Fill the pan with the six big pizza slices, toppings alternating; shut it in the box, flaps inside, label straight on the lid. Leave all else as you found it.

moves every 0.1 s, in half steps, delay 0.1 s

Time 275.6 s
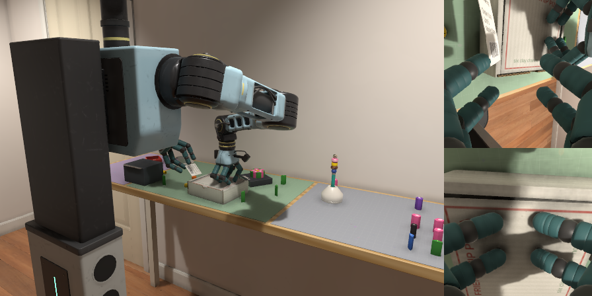C513 R504600539500600501442501419022t519481609i519519609m481519609r481481609e537526472 L464581548569571489563433461044t519528631i519467631m481472631r481528631e362499557

Li500503500
Li500503500
L500500500500498500500i500503500
Li500503500
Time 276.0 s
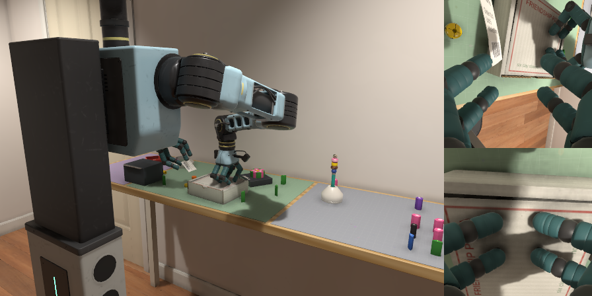C513 R504600539501600501442501419022t519481609i519519609m481519609r481481609e537526472 L462579550570571496566433466042t519528631i519470631m481472631r481528631e358502556

Li500503500
hold
hold
Rr500496503
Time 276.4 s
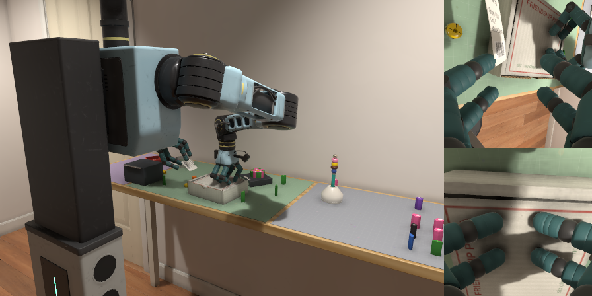C513 R504600539501600501442501419022t519481609i519519609m481519609r481481609e537526472 L462579550570571496566433467040t519528631i519472631m481472631r481528631e357502555

hold
R500502497
R500486497 Li500500501
R503470500499494501500t500497502
R506462503499482501500r500499501
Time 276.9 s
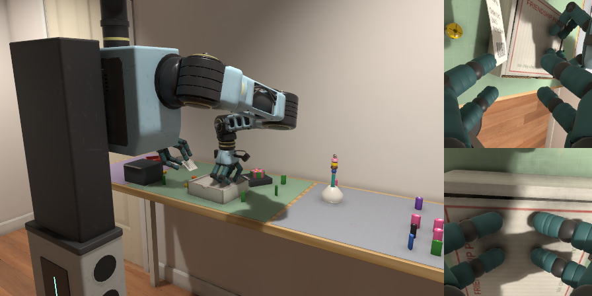C513 R504599539500600501442501419023t519480611i519519609m481519609r481479611e538526472 L462579550570571496566433467039t519528631i519473631m481472631r481528631e357502555

R509460508500462500500t500502498r500502498
R516464515500438500500r500503498
R521470521500420500500r500503498
R526474525500408500500t500501499 Li500500499
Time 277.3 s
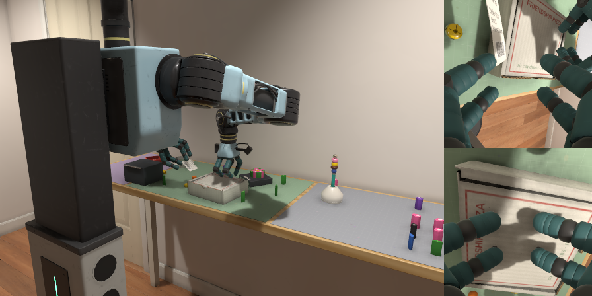C513 R505593540500600500457500410023t519480610i519519609m481519609r481479610e538523473 L462579550570571496566433467039t519528631i519472632m481472631r481528631e357502555

R526478525500404500500r500501499
R528480525501402499500
R528480525501402499500
R527480527501402499500 Li500499500
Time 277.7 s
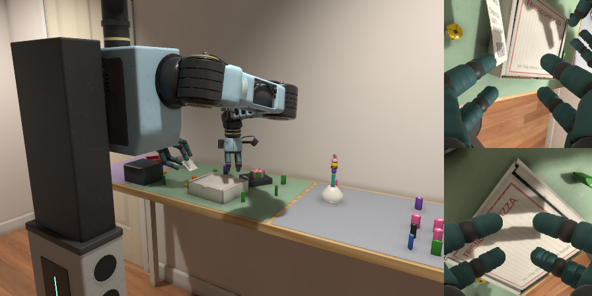C513 R510589545500600500516500401023t519481609i519519609m481519609r481481609e537519475 L462579550570571496566433467039t519528631i519473631m481472631r481528631e357502555

R527480527500402500500
R527480527500402500500
R523484522501416501500
R513490513501444501500
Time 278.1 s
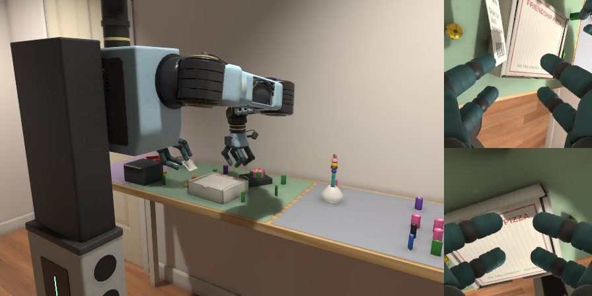C513 R514586550500600500560500420023t519481609i519519609m481519609r481481609e536517477 L462579550570571496566433467040t519528631i519472631m481472631r481528631e357502555

R507494504
R503496500501490499500
hold
hold
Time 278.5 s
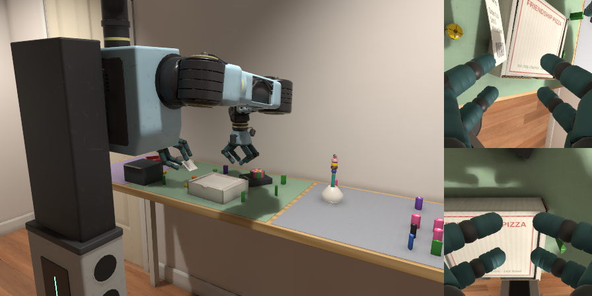C513 R516585552500600500578500437023t519481609i519519609m481519609r481481609e535517478 L462579550570571496566433467040t519528631i519472631m481472631r481528631e357502555

hold
Rt500496506i500504506m500504506r500496506
Rt500483517i500518517m500518517r500482517
Rt500467521i500535522m500535521r500465522
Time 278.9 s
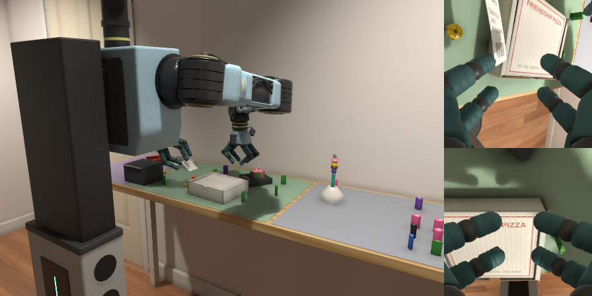C513 R516585552500600500578500437027t519478613i519521612m481521613r481479612e535517478 L462579550570571496566433467040t519528631i519472631m481472631r481528631e357502555

Rt500463515i500541516m500541515r500459516
Rt500471505i500528507m500528507r500472507
Ri500517500m500516501r500483500
Rt500494499m500507499 Li500500501
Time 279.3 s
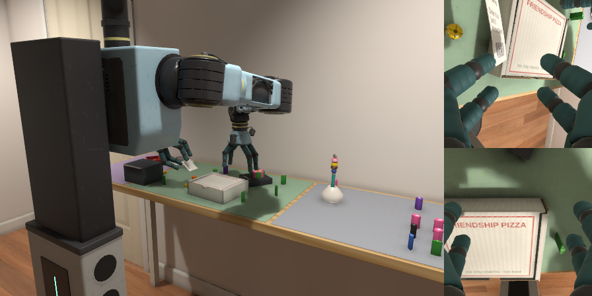C513 R516585552500600500578500437107t518438631i519561632m481561632r481439632e535517478 L462579550570571496566433467040t519528631i519472631m481472631r481528631e357502555

Rt500498500
Rm500502500
hold
Rt500504500i500494500m500495500r500505500 L501498496
Rt500512500i500487500m500488500r500512500 L515496490494506500500e516496510
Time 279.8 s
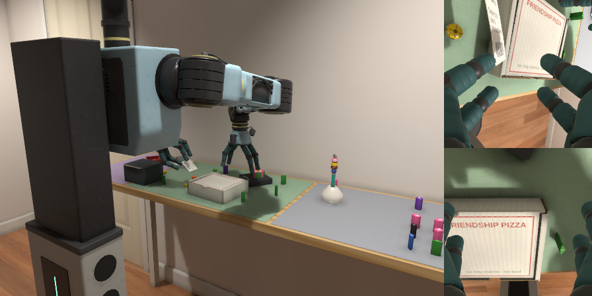C513 R516585552500600500578500437112t518434631i519566631m481566631r481434631e535517478 L462579550570571496566433467040t519528631i519472632m481472631r481528631e357502555

Rt500512500i500487500r500512500 L532494484489512497500i500500499e540490520
Rt500511500i500488500m500489500r500511500 L545492480483516497500e551488525
R501500496t500511500i500488500m500489500r500511500 L551492480482518496500e553502524
Rt500511500i500488500m500489500r500511500 L552492478482518496500e547516521
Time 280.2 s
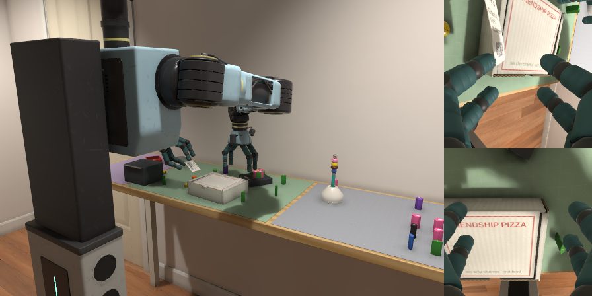C513 R516585552500600500578500437087t518448631i519551631m481553631r481447631e535517478 L467579548570570487564430467040t519528631i519472631m481472631r481528631e364501559

Rt500511500i500488500m500489500r500511500 L549492476483516494500e540528517
Rt500511500i500488500m500489500r500511500 L548494474486514494500e543528517
Rt500512500i500488500m500489500r500511500 L546498473490510496500
Rt500512500i500488500m500489500r500511500 L545500474491508497500
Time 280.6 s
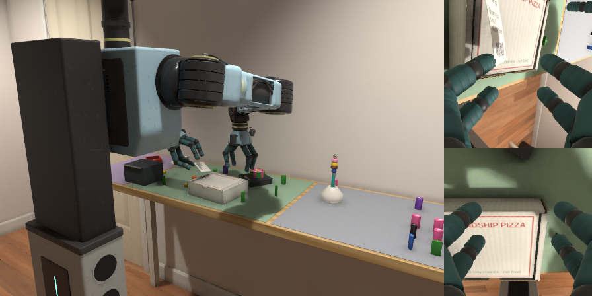C513 R516585552500600500578500437063t518461631i519539631m481542631r481459631e535517478 L474578545569567475560427468040t519528631i519472631m481472631r481528631e369504561

Rt500512500i500488500m500488500r500512500 L545502474
Rt500512500i500488500m500488500r500512500 L542506474496504499500
Rt500513500i500488500m500487500r500513500 L542508474
Rt500513500i500487500m500487500r500513500 L539508474
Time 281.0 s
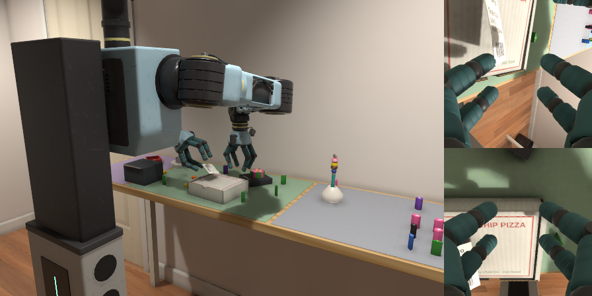C513 R516585552500600500578500437034t518476631i519525631m481528632r481472632e535517478 L482578541569566470558425469040t519528631i519472631m481472631r481528631e376506563

Rt500506500i500489500m500487500r500513500 L538508476
Rt500505500i500494500m500493500r500506500 L527504481
Ri500496500m500494500r500506500 L515502487
Rt500505499i500495498m500495498r500505498
